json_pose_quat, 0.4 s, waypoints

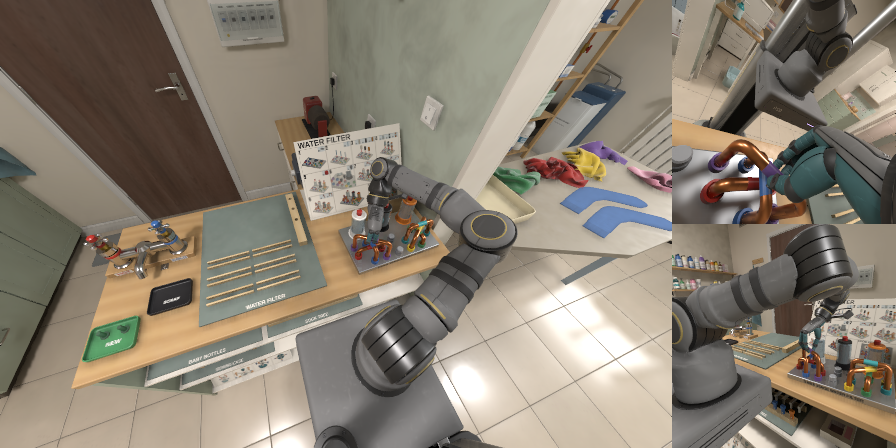R 365 -113 960, -3 1 -100, -80 60 3, 7, tips 13 28 104, 18 47 105, 3 48 105. Base. Head -19 51. Camera 10 134 1546, 60 -20 -78, -32 -95 0
{"arm": {"position": [0.365, -0.113, 0.960], "rotation": [0.011, 0.449, -0.894, -0.010], "gripper": 0.007, "thumb": [0.013, 0.028, 0.104], "index": [0.018, 0.047, 0.105], "middle": [0.003, 0.048, 0.105]}, "base": [0.000, 0.000, 0.000], "head": [-0.330, 0.890]}

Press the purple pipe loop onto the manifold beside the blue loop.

{"arm": {"position": [0.365, -0.113, 0.948], "rotation": [0.012, 0.448, -0.894, -0.010], "gripper": 0.000, "thumb": [0.016, 0.056, 0.090], "index": [0.016, 0.028, 0.095], "middle": [0.003, 0.039, 0.100]}}
